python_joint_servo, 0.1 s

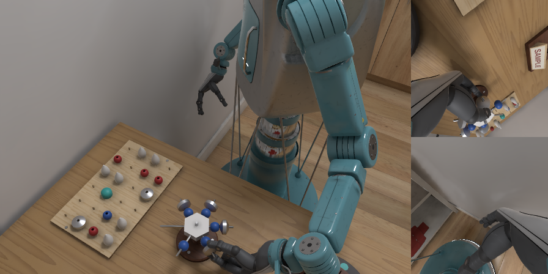R joints -19 26 -16 72 82 -28 4, 195 -227 562, -16 77 -61, 78 -28 -56, 96, tips 15 -12 123, 21 106 124, 4 106 125. L joints -19 14 59 94 84 -85 93, 280 496 835, 88 -48 3, -4 -1 100, 16, tips 15 -25 124, 15 -68 125, 7 -44 66. Torso joints 317. Base. Camera 333 858 1598, -7 -67 -74, -99 10 0
right.servo_j([-0.324, 0.461, -0.271, 1.254, 1.431, -0.493, 0.062])
right.gripper.move(0.096)
right.move_thumb(0.015, -0.012, 0.123)
right.move_index(0.021, 0.106, 0.124)
right.move_middle(0.004, 0.106, 0.125)
left.servo_j([-0.338, 0.251, 1.038, 1.633, 1.463, -1.476, 1.631])
left.gripper.move(0.016)
left.move_thumb(0.015, -0.025, 0.124)
left.move_index(0.015, -0.068, 0.125)
left.move_middle(0.007, -0.044, 0.066)
torso.move(0.317)
base.move(0.000, 0.000, 0.000)

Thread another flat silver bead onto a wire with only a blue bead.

left.servo_j([-0.343, 0.246, 1.041, 1.636, 1.465, -1.477, 1.628])
left.gripper.move(0.018)
left.move_thumb(0.015, -0.023, 0.124)
left.move_index(0.015, -0.069, 0.125)
left.move_middle(0.007, -0.045, 0.066)
